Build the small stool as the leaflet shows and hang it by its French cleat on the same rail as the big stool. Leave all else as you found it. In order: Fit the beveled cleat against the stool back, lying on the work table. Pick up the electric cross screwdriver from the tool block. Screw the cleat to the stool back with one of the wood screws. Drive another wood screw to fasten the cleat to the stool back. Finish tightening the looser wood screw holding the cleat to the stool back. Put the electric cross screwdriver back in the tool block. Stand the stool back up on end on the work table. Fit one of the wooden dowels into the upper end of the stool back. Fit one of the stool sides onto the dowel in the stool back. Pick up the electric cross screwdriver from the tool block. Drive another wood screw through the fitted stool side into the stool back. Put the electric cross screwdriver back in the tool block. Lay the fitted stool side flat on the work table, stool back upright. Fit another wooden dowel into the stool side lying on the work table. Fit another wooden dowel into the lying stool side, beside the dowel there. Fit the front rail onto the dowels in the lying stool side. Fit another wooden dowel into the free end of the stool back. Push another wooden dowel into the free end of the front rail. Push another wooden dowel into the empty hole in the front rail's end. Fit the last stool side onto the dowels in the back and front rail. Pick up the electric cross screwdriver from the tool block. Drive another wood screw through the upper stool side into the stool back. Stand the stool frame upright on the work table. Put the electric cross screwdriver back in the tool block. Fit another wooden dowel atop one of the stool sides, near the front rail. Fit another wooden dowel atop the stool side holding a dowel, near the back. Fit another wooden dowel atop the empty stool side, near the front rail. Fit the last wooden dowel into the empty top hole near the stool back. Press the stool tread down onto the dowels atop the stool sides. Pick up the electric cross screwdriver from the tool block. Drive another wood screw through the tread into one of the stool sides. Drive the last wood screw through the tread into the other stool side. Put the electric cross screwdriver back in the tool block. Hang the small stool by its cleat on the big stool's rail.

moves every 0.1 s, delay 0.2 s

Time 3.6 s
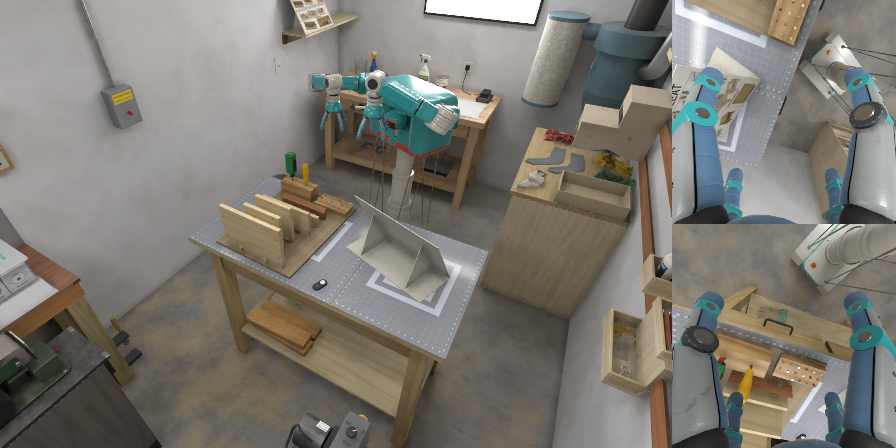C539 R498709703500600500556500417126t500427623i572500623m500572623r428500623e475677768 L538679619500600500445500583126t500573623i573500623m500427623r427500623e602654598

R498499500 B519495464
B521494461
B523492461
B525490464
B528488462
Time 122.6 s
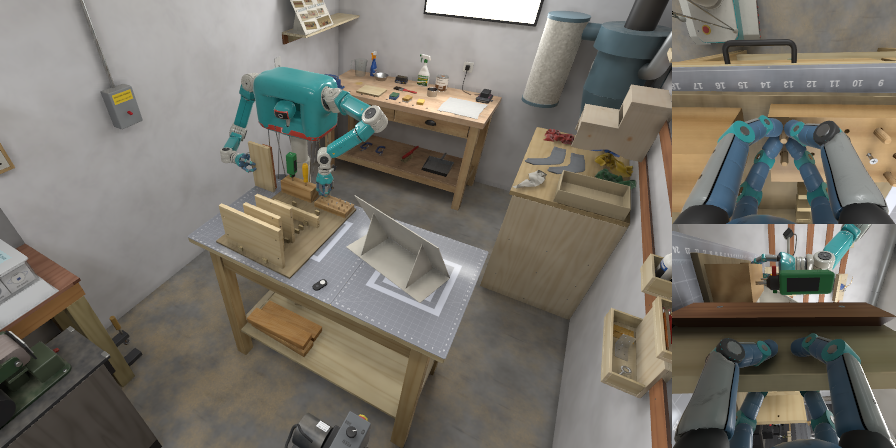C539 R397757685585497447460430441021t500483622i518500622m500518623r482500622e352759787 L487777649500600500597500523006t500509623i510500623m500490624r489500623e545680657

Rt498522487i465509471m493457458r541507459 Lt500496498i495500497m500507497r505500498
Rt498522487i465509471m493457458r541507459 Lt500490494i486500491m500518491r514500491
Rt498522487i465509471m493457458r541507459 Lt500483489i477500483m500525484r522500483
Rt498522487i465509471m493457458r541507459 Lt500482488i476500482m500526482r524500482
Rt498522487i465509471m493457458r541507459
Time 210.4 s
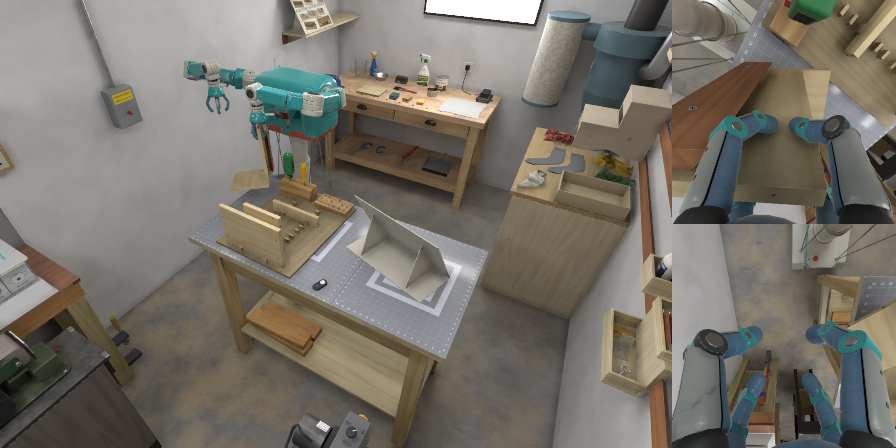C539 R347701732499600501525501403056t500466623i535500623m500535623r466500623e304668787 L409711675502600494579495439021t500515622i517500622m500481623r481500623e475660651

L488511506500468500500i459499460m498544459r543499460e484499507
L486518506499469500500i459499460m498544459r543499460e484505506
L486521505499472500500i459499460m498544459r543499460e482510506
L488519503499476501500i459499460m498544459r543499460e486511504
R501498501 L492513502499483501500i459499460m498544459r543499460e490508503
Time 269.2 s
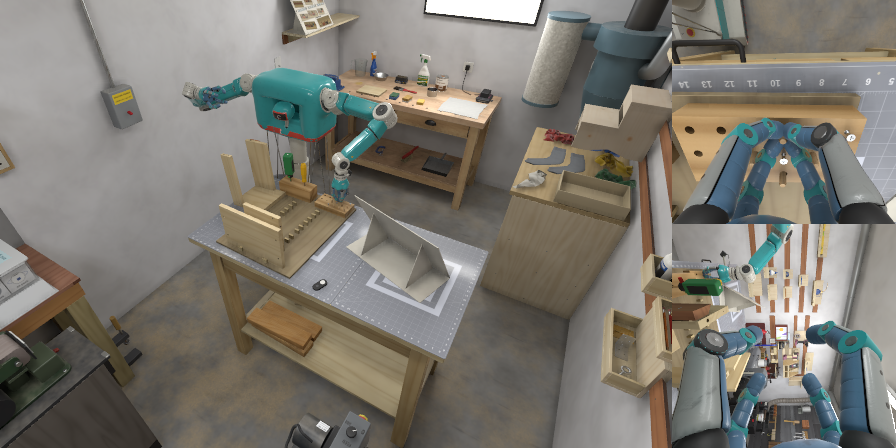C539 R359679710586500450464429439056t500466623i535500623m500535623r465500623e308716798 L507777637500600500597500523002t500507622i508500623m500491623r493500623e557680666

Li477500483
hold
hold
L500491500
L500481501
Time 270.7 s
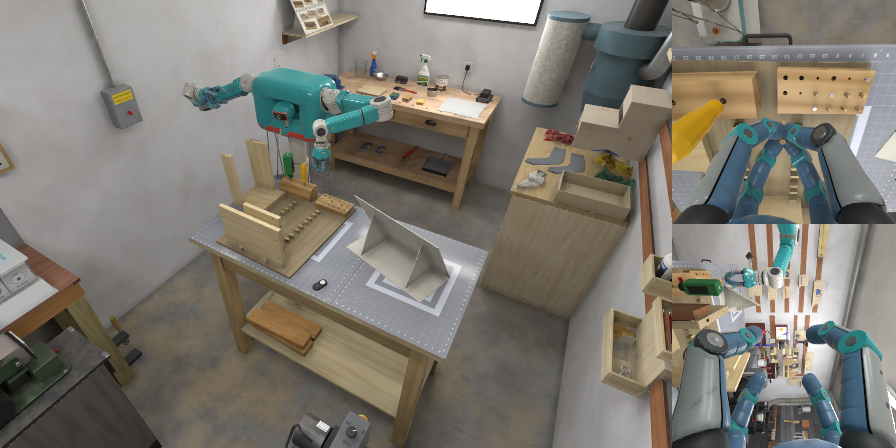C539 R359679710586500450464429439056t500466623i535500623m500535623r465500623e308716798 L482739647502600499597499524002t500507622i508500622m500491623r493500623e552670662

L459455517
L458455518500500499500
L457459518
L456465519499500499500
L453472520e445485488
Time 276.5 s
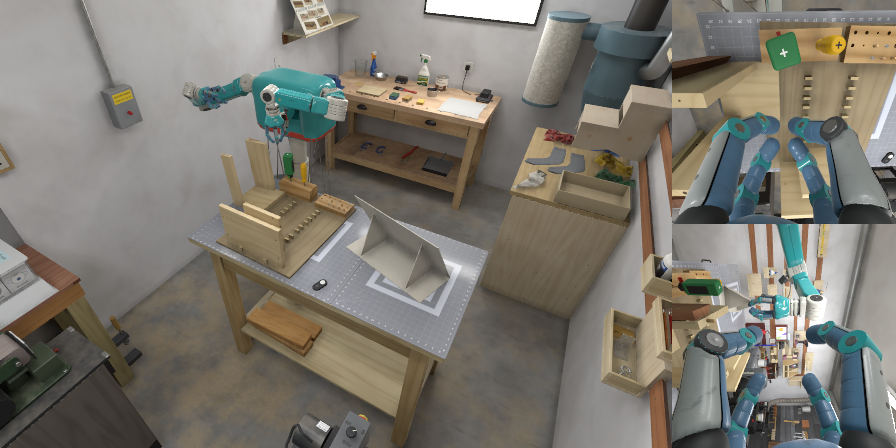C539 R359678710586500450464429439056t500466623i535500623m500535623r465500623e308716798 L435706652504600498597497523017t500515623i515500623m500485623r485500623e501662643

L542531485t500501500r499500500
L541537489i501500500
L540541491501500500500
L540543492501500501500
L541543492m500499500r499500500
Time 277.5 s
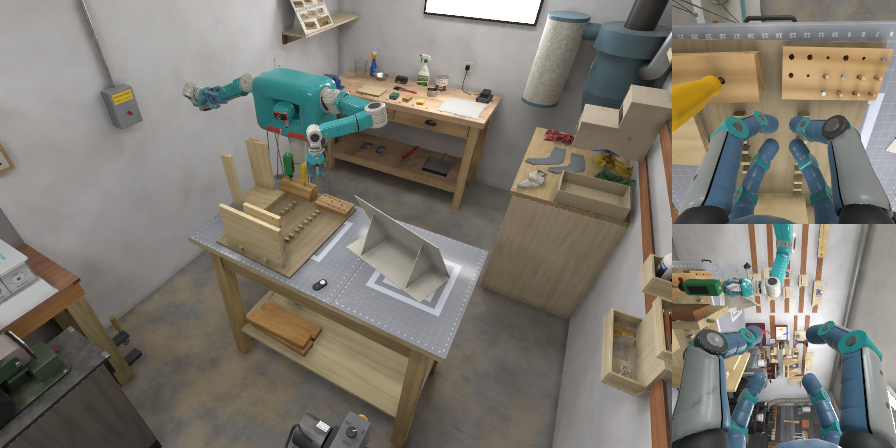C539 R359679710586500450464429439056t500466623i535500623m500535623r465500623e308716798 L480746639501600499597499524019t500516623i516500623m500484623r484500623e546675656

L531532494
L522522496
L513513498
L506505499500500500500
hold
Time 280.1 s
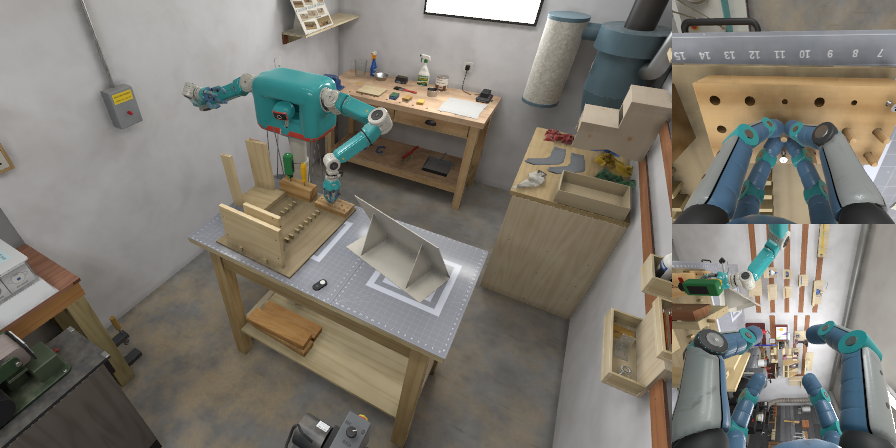C539 R359679710586500450464429439056t500466623i535500623m500535623r465500623e308716798 L496777635500600500597500523005t500509624i509500624m500491625r491500625e552684660

Lt500484489i476500482m500524482r524500482
Lm500523483
hold
hold
L500491500
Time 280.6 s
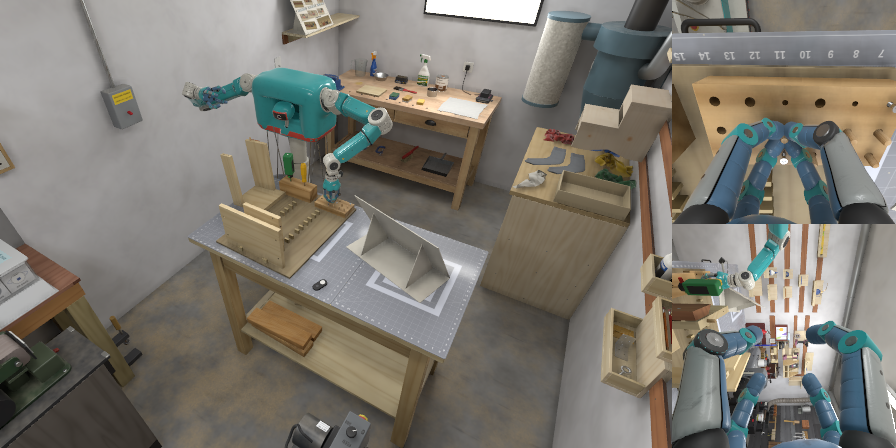C539 R359679710586500450464429439056t500466623i535500623m500535623r465500623e308716798 L496777635500600500597500523002t500508622i508500622m500493622r492500623e552684660

L500483500
L497471500
L490463500500499500500
L477461498500498500500
L464463496500496499500
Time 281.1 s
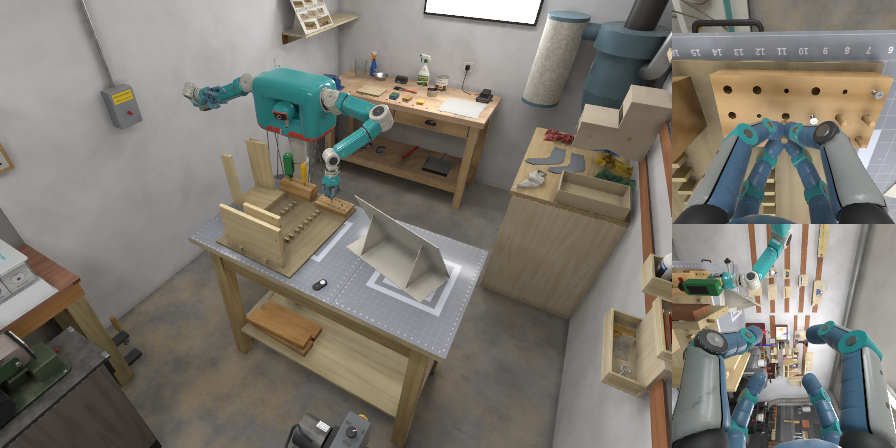C539 R359679710586500450464429439056t500466623i535500623m500535623r465500623e308716798 L495768635500600500597500524002t500508622i508500622m500493622r492500623e553681661

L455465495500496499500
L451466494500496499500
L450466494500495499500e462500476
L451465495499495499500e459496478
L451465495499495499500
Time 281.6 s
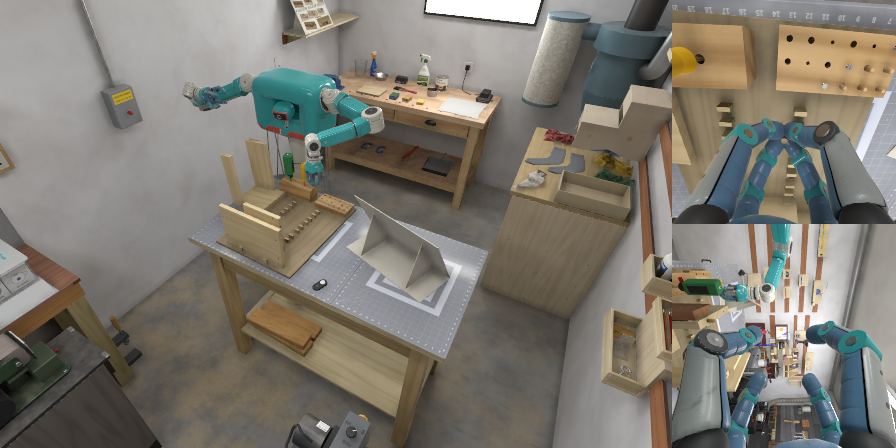C539 R359679710586500450464429439056t500466623i535500623m500535623r465500623e308716798 L473750632502600500595499530002t500508622i508500622m500493622r492500623e543679653

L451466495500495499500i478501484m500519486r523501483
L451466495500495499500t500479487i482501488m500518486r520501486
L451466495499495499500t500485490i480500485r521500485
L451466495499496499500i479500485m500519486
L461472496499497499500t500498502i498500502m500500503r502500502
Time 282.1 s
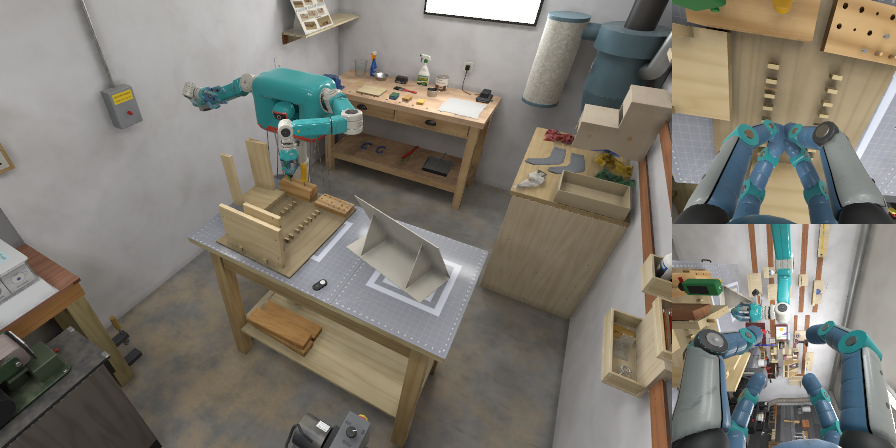C539 R359679710586500450464429439056t500466623i535500623m500535623r465500623e307716798 L447731628504600499592497540000t500507622i506500621m500496620r495500621e519677643

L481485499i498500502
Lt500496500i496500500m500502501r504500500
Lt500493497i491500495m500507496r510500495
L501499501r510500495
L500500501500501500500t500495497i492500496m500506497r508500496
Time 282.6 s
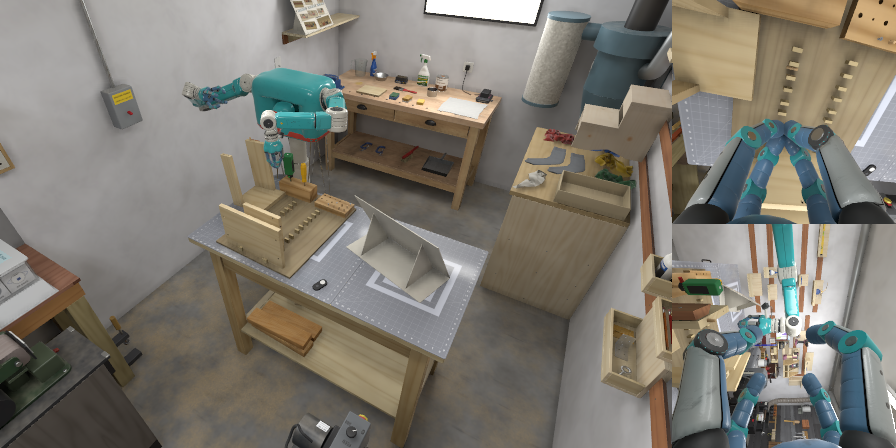C539 R359679710586500450464429439056t500466623i535500623m500535623r465500623e308716798 L434723627505600498590496543001t500508625i508500625m500494624r492500625e502673641

L502503500500503500500t500497498i495500497m500504498r506500497
L506509499500506501500t500505499i504500499m500494500r496500499
L509516498501510501500t500504499i504500499
L510520498501513501500t500506499i506500499m500492500r494500499
L511522498500514501500m500495500
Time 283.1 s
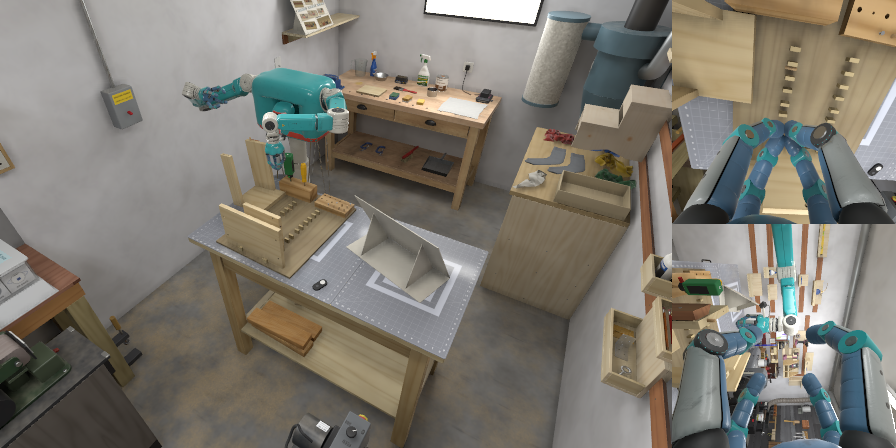C539 R359679710586500450464429439056t500466623i535500623m500535623r465500623e308716798 L435726626504600498593496537004t500510624i509500624m500492623r491500624e503675641

L511522498500515501500t500507500i508500500m500492500r492500500
L511522497501515502500t500504500i505500500m500496500r495500500
L511522498501514501500t500507500i508500500m500492500r492500500
L510521498500513501500t500504500i504500500m500496500r496500500
L508520499500512501500t500507500i508500500m500492500r492500500
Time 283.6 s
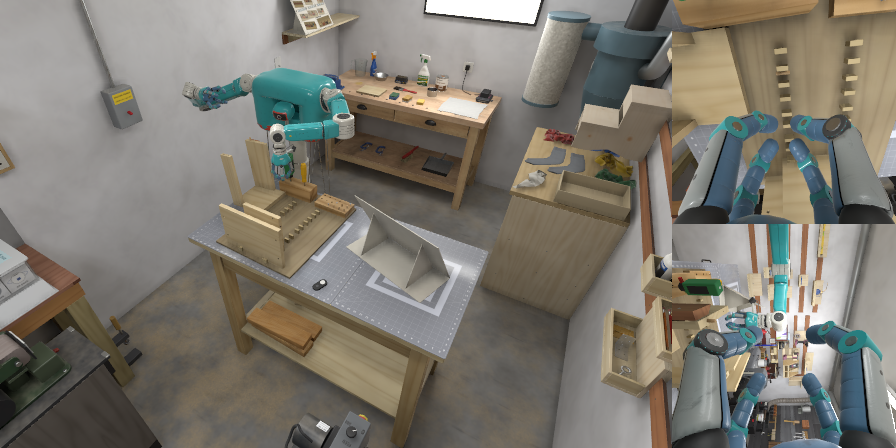C539 R359679710586500450464429439056t500466623i535500623m500535623r465500623e308716798 L441738625502600499599498510021t500518623i517500623m500483623r483500623e510681641

L508519499501511501500t500503500i503500500m500497500r497500500
L507517499501510501500t500507500i508500500m500492500r492500500
L506516499500510501500t500503500i503500500m500497500r497500500
L505515500500509500500t500507500i508500500m500492500r492500500
L504514501500508500500t500503500i503500500m500497500r497500500
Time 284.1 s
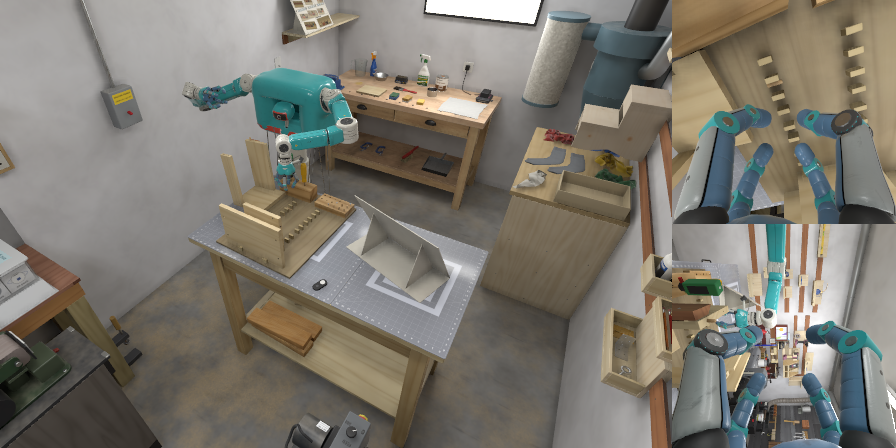C539 R359679710586500450464429439056t500466623i535500623m500535623r465500623e307716798 L445749624500600500599500489038t500526623i526500623m500475623r474500623e514686642

L503513501500507500500t500507500i508500500m500492500r492500500
L503512501500506500500t500502500i502500500m500497500r497500500
L503512501500506500500t500507500i507500500m500492500r492500500e500502500
L502511501499506500500t500502500i502500500m500498500r498500500
L502510500499505501500t500507500i508500500m500492500r492500500
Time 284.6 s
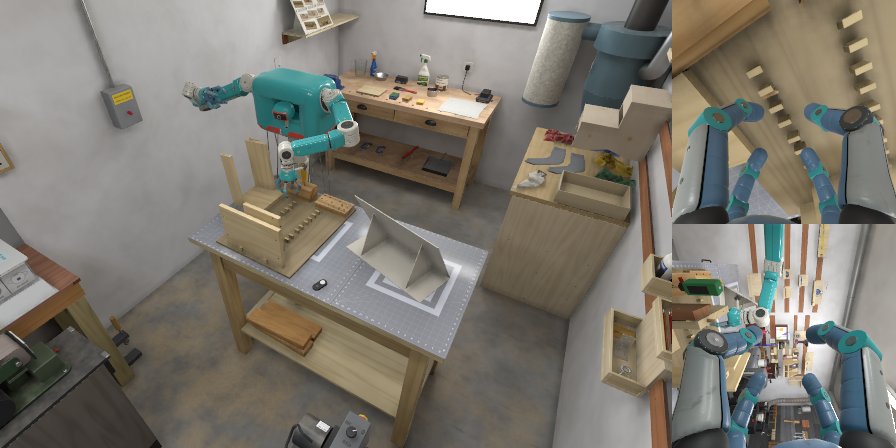C539 R359679710586500450464429439056t500466623i535500623m500535623r465500623e308716798 L446757624500600500597500475052t500533623i533500623m500467623r467500624e515690642

L502512501500505500500t500502500i503500500m500498500r498500500
L503512501500506500500t500508500i508500500m500492500r492500500
L502511501500506500500t500503500i502500500m500498500r498500500
L502511501500506500500t500508500i508500500m500492500r492500500
L502512501500506500500t500502500i502500500m500498500r498500500
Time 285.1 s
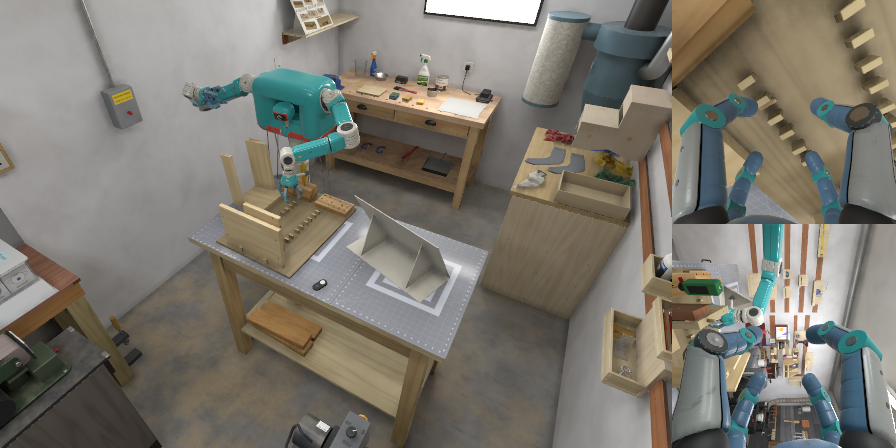C539 R359679710586500450464429439056t500466623i535500623m500535623r465500623e307716798 L447764624500600500594500465068t500541623i541500623m500460623r459500624e515693642

L502512501500506500500t500507500i509500500m500491500r491500500
L502511501500506500500t500501500i502500500m500498500r498500500
L503511501500505500500t500507500i508500500m500492500r492500500
L502511501500505500500
L502510501500506500500
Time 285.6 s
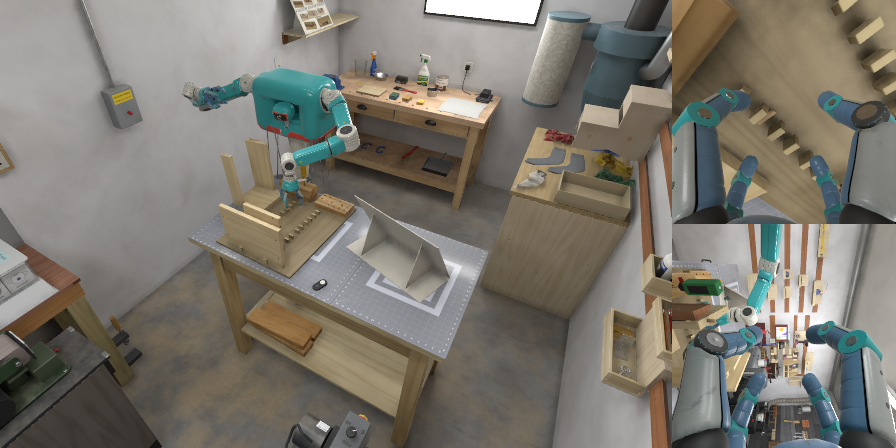C539 R359679710586500450464429439056t500466623i535500623m500535623r465500623e307717798 L448771624500600500589500454081t500548623i547500623m500453623r453500624e515696643

L502509501500505500500r498500499
L502506501
L501501501499501500500
hold
hold
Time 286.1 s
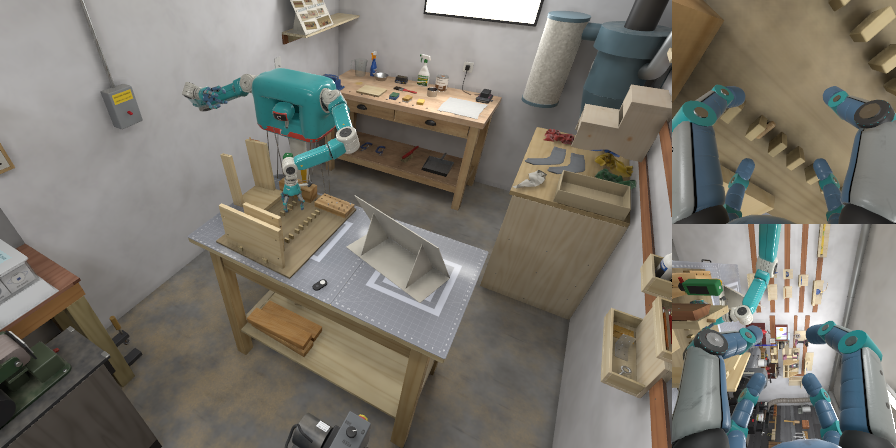C539 R359679710586500450464429439056t500466623i535500623m500535623r465500623e307717798 L449776624500600500585500448092t500553623i553500623m500447623r447500623e515699643

L500499500
L499503501
L498506502
L499510502
L499512501
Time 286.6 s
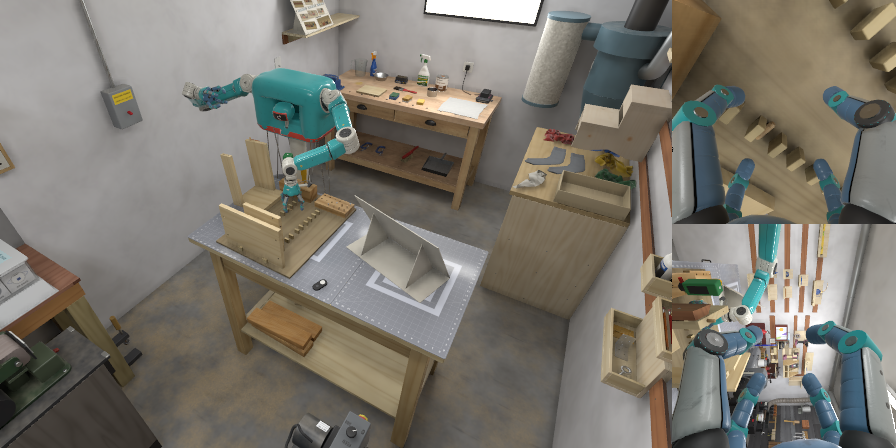C539 R359679710586500450464429439056t500466623i535500623m500535623r465500623e307717798 L449777624500600500585500448092t500553623i553500623m500447623r447500623e515699643

L499511501
L500508501500500501500
L500504501
hold
hold
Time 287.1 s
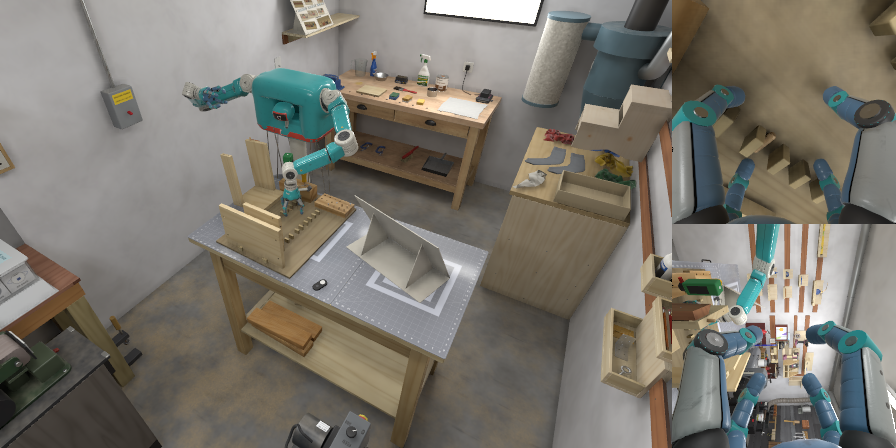C539 R359679710586500450464429439056t500466623i535500623m500535623r465500623e307717798 L448783625500600500585500448092t500553623i553500623m500447623r447500623e513703644

hold
L501501501
L501503501
L501504500
L500504500
L501498501
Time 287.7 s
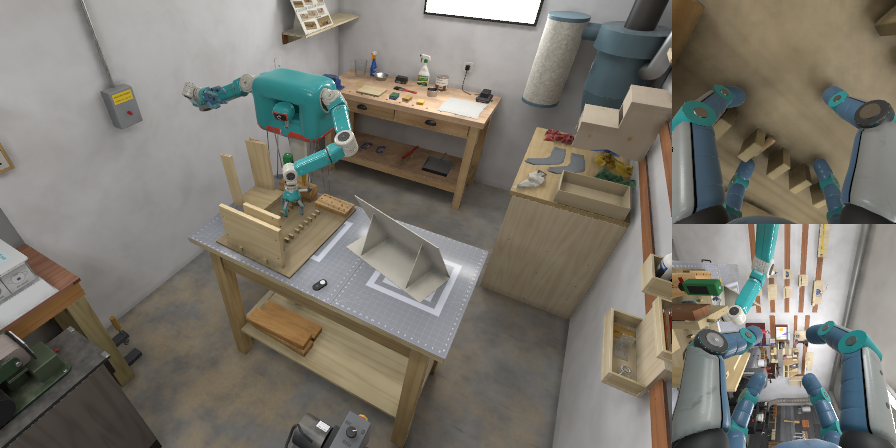C539 R359679710586500450464429439056t500466623i535500623m500535623r465500623e307717798 L448785625499600500585500448092t500553623i553500623m500447623r447500623e513704644

L501498501
Li499500500
L500499501
hold
hold
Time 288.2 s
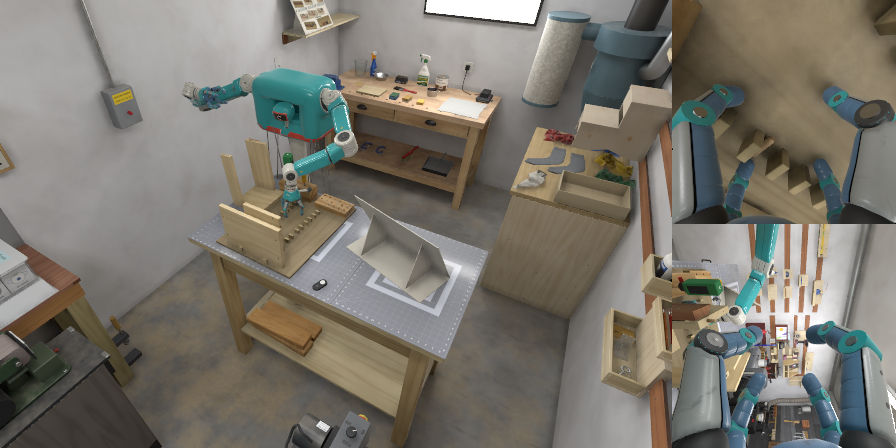C539 R359679710586500450464429439056t500466623i535500623m500535623r465500623e307717798 L448785625500600500585500448092t500553623i553500623m500447623r447500623e513704644

hold
hold
L502499499
L503499498
L504498497
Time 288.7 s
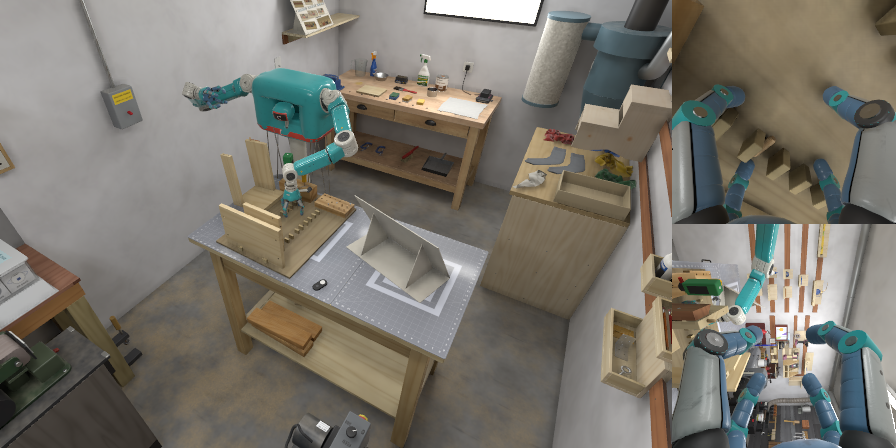C539 R359679710586500450464429439056t500466623i535500623m500535623r465500623e307717798 L448785625500600500585500448092t500553623i553500623m500447623r447500623e513704644

L505498497
L505499498
L505499498
L505499498
L505499497
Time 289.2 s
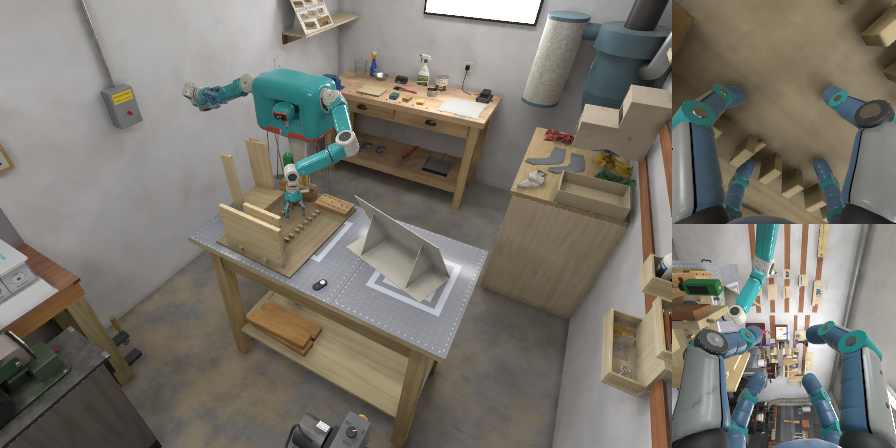C539 R359679710586500450464429439056t500466623i535500623m500535623r465500623e307717798 L450785623499600500585500448092t500553623i553500623m500447623r447500623e514704644

L505498497
L505498498
L505499498
L505499498
L505499498
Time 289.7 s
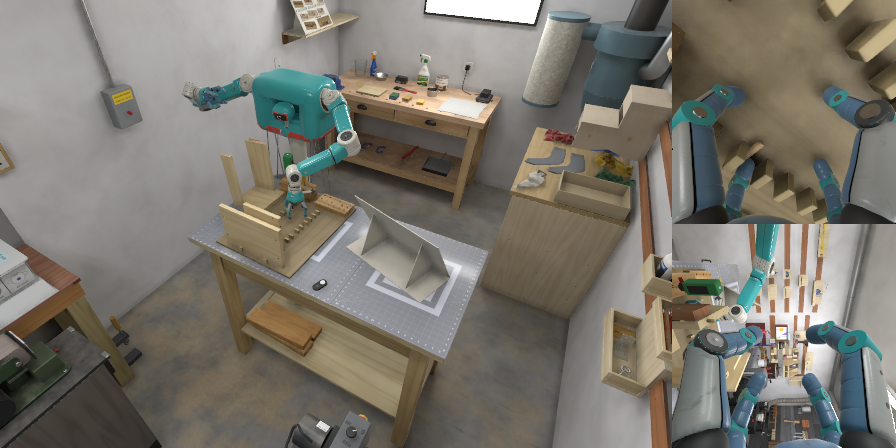C539 R359679710586500450464429439056t500466623i535500623m500535623r465500623e307717798 L453784621499600500585500448092t500553623i553500623m500447623r447500623e516703644

L505499498
L505498498
L505499498
L504499499
hold
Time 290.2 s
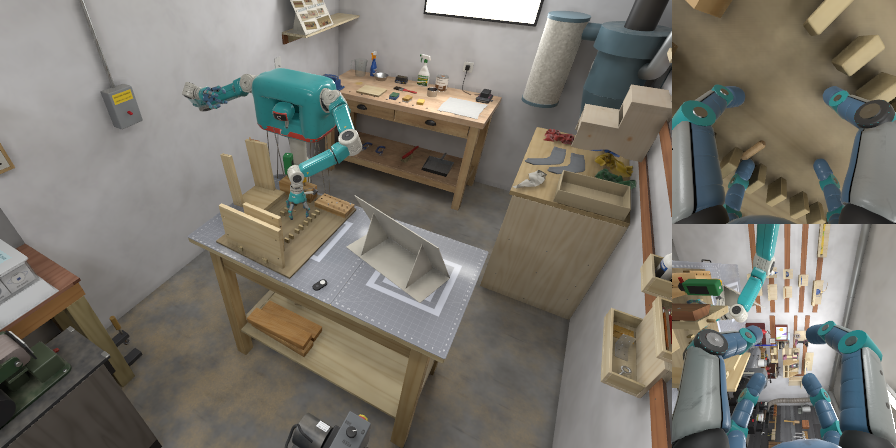C539 R359679710586500450464429439056t500466623i535500623m500535623r465500623e307717798 L455784620499600500585500448092t500553623i553500623m500447623r447500623e518703645

hold
hold
hold
L499495501
L498491501t500498500i498500500m500502500r502500500
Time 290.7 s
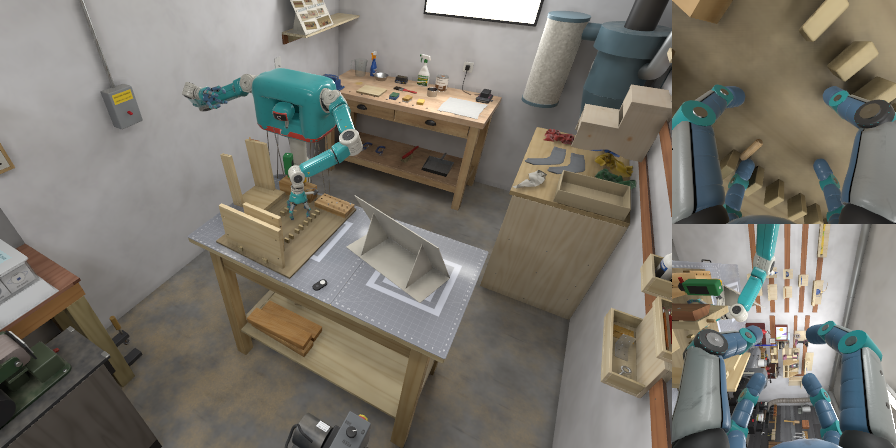C539 R359679710586500450464429439056t500466623i535500623m500535623r465500623e307717798 L456785620499600500585500448092t500553623i553500623m500447623r447500623e518703645

L498484500t500495500i492500500m500507500r508500500
L500480501t500497500i496500500m500503500r504500500
L501483501500503500500t500497500i497500500m500503500r503500500
L500489502500507500500t500496500i493500500m500507500r507500500
L499495502500510500500t500499500i496500500m500503500r504500500
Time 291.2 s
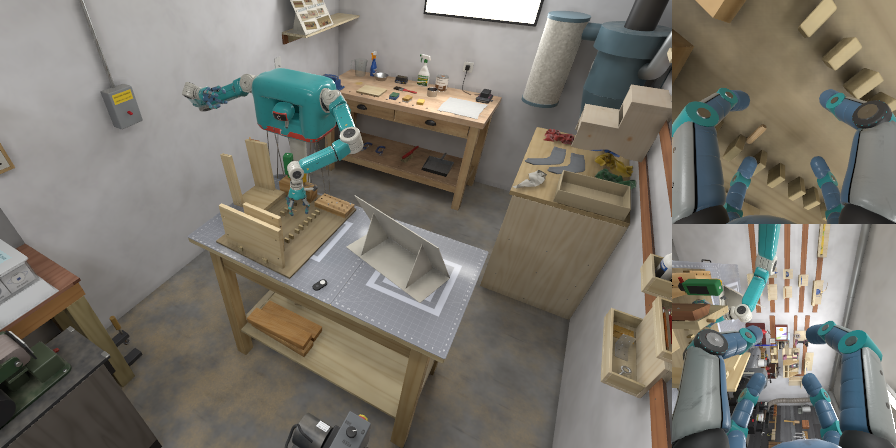C539 R359679710586500450464429439056t500466623i535500623m500535623r465500623e307717798 L455778620500600500585500447085t500549623i548500623m500451623r452500623e519700644

L499498502500511500500t500497500i495500500m500505500r505500500
L500499503500511500500t500496500i497500500m500504500r503500500
L500499503500511500500i495500500m500505500r505500500
L500499503500511500500t500495500m500505500r505500500
L499499503500512500500t500495500i495500500m500505500r505500500
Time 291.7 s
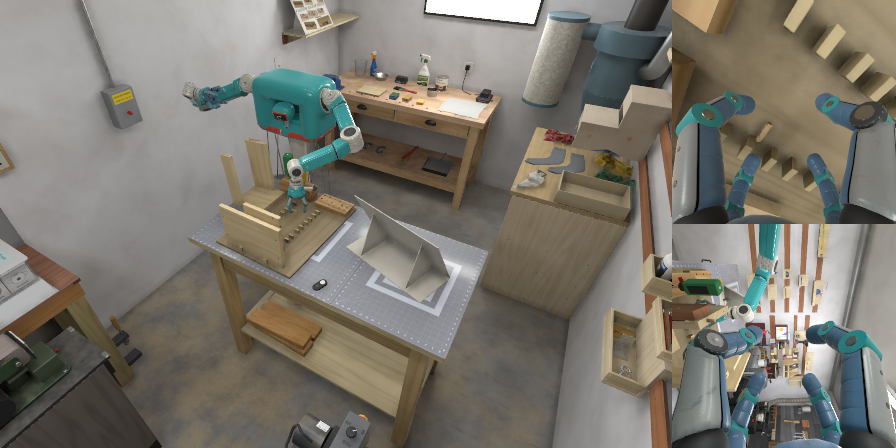C539 R359679710586500450464429439056t500466623i535500623m500535623r465500623e307717798 L455777621500600500573500432073t500544623i542500623m500457623r458500623e519699644

L499499502500512500500t500495500i495500500m500505500r505500500
L500499502500511500500t500495500i495500500m500505500r505500500
L500499503500511500500t500495500i495500500m500506500r505500500
L500499503500511500500t500495500i495500500m500506500r505500500
L500499503499511500500t500495500i495500500m500506500r505500500
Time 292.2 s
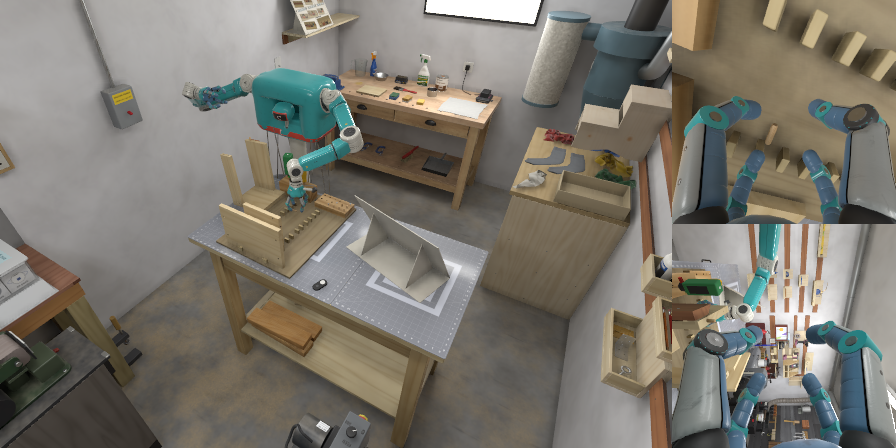C539 R359679710586500450464429439056t500466623i535500623m500535623r465500623e307717798 L455777622500600500557501418059t500537623i535500623m500464624r465500623e519699644

L499499503499511500500t500495500i495500500m500506500r505500500e499496499
L500499502500512500500t500495500i495500500m500506500r505500500
L500499502500512500500t500495500i495500500m500506500r505500500
L500499503500511500500t500495500i495500500m500506500r505500500
L500500503500510500500t500495500i495500500m500505500r505500500
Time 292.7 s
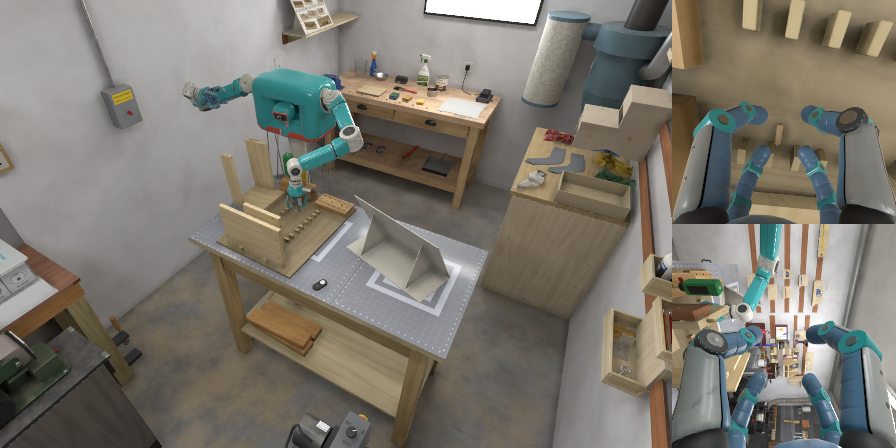C539 R359679710586500450464429439056t500466623i535500623m500535623r465500623e307717798 L454777623500600500538500407042t500529623i528500623m500473624r472500623e519698644

L500502502500508500500t500495500i495500500r505500500
L500505502500506500500t500497499i496500499m500506498r504500499
L500508501t500491496i487500495m500514494r513500495
L500509501t500497499i496500498m500505498r504500498
Lt500493498i490500496m500509496r510500496
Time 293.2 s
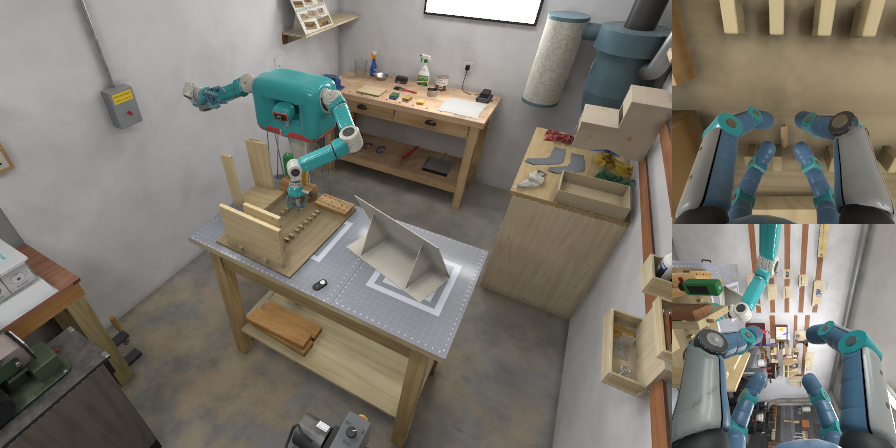C539 R359679710586500450464429439056t500466623i535500623m500535623r465500623e307717798 L454779624500600500524500403027t500522623i521500623m500481623r479500623e519698644

Lt500503502i505500503m500492503r494500503
Li506500503m500492503r494500503
hold
Lt500505501i507500501m500493501r493500501
Lt500505500i506500500m500494500r494500500
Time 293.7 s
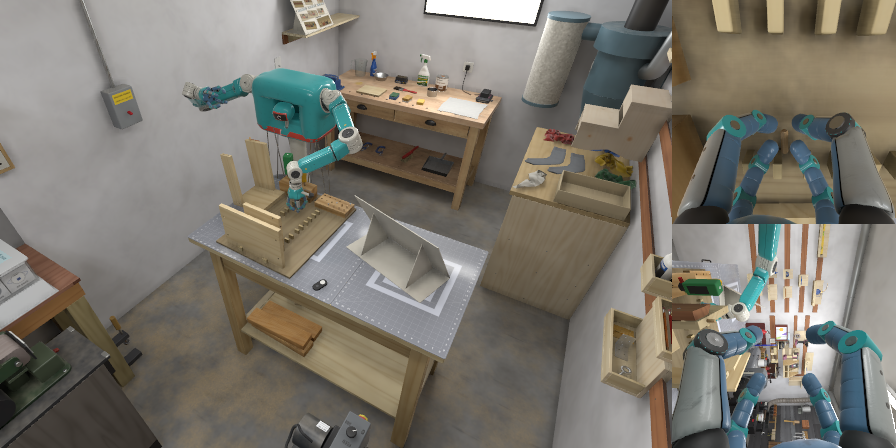C539 R359679710586500450464429439056t500466623i535500623m500535623r465500623e307717798 L454781624500600500523500403025t500520623i519500622m500482622r481500622e518700644

Li505500500m500495500r495500500
hold
hold
L501501500
L500504500
L500505501
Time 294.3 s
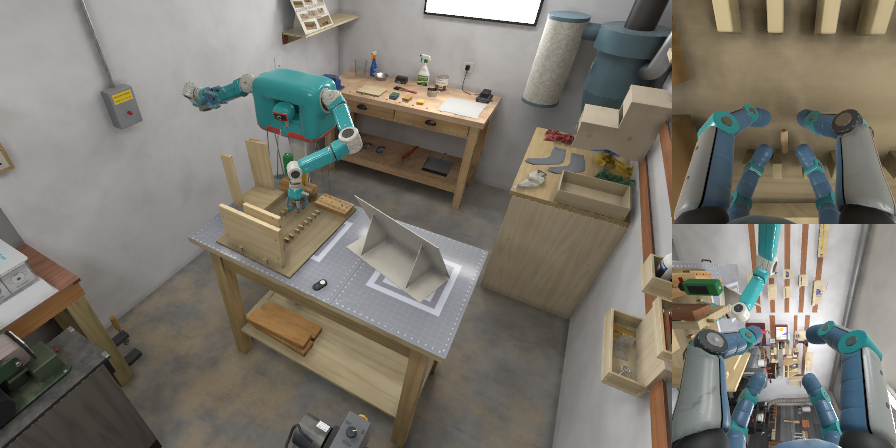C539 R359679710586500450464429439056t500466623i535500623m500535623r465500623e307717798 L454781624500600500524500403037t500525623i525500623m500475623r475500623e518700644

L500504501
L500504501
L500505501
L501504501
L501504501
